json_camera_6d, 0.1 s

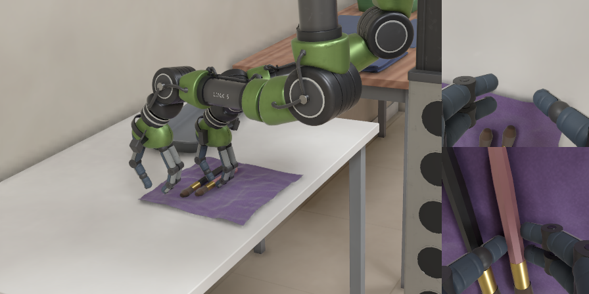R -10 74 1721, 7 93 37, 79 17 -58, 11, tips 0 -15 145, 12 12 146, -12 14 146. L -135 77 1569, 7 93 37, -89 -11 44, 32, tips 0 25 146, 12 -24 146, -12 -24 146. Base. Camera 718, -7 -93 -37
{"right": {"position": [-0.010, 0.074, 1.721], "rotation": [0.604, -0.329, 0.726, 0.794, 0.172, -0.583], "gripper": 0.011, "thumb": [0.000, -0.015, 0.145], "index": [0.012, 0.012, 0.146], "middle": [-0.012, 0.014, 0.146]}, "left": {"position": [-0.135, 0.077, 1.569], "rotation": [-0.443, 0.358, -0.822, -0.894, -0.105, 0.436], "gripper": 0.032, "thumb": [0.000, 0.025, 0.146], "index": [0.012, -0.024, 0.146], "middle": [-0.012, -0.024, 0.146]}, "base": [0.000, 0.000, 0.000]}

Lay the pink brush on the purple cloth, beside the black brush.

{"right": {"position": [-0.010, 0.076, 1.722], "rotation": [0.604, -0.329, 0.726, 0.794, 0.173, -0.582], "gripper": 0.000, "thumb": [0.000, -0.007, 0.142], "index": [0.012, 0.005, 0.143], "middle": [-0.012, 0.005, 0.142]}, "left": {"position": [-0.134, 0.077, 1.569], "rotation": [-0.443, 0.357, -0.822, -0.894, -0.106, 0.436], "gripper": 0.032, "thumb": [0.000, 0.025, 0.146], "index": [0.012, -0.024, 0.147], "middle": [-0.012, -0.024, 0.147]}, "base": [0.000, 0.000, 0.000]}
